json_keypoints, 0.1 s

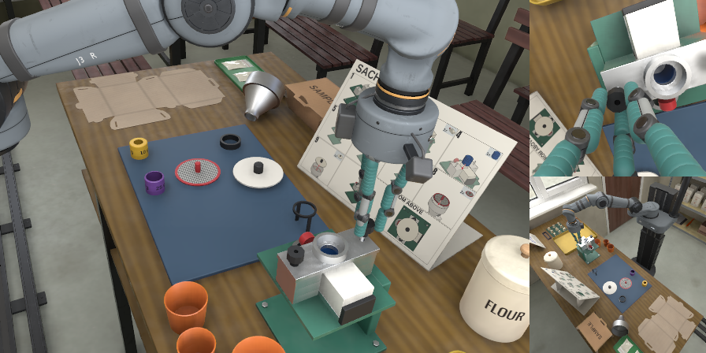R 644 -303 232, -1 0 -100, -93 -36 0, 23. Base. Camera 209 -666 710, 45 66 -60, 85 -52 7
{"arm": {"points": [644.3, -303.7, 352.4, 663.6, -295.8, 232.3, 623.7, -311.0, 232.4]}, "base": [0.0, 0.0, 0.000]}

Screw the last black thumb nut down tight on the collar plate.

{"arm": {"points": [643.5, -303.1, 351.4, 652.6, -299.0, 231.3, 633.1, -306.5, 231.4]}}
